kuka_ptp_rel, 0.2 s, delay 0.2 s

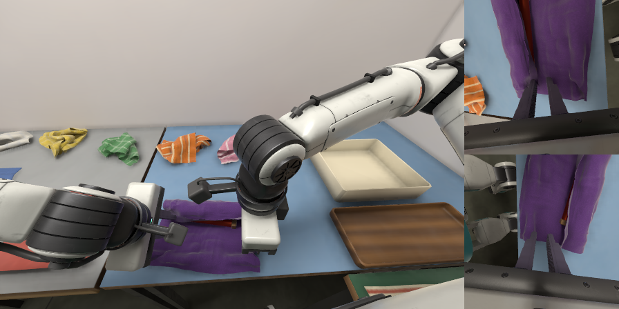R joints 106 33 -97 135 99 -82 28, 284 -98 49, 3 -1 -100, 95 -30 3, 22. L joints 123 26 -125 137 -111 57 9, 378 79 22, 40 -12 -91, -87 27 -41, 22. Torso joints 212. Base. Head -15 42. Camera 151 -22 427, 72 -19 -67, -26 -97 0

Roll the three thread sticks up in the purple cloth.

L: PTP_REL {A1 0.31, A2 0.12, A3 0.33, A4 -0.80, A5 3.43, A6 -0.42, A7 -2.50}
